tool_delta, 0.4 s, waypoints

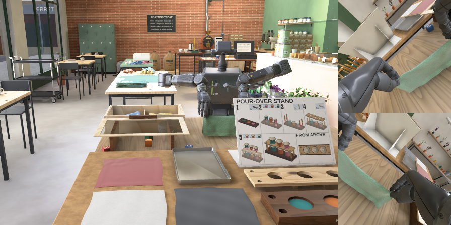R 221 459 1657, 0 99 -15, 11 -15 -98, 0, tips 14 39 125, 21 51 126, 3 50 126, -13 47 121, -28 48 110. L 424 459 1658, 0 99 -14, 10 14 98, 0, tips 15 -36 125, 21 -52 126, 5 -51 126, -13 -47 122, -28 -49 109. Base. Camera 1391, 0 26 97, 100 0 0

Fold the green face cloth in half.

R503467512497500500500t507543475i497473486m502487493r500500500l500500500 L503533512503500500500t507456475i498524487m500515492r500500500l500499500 B500500500
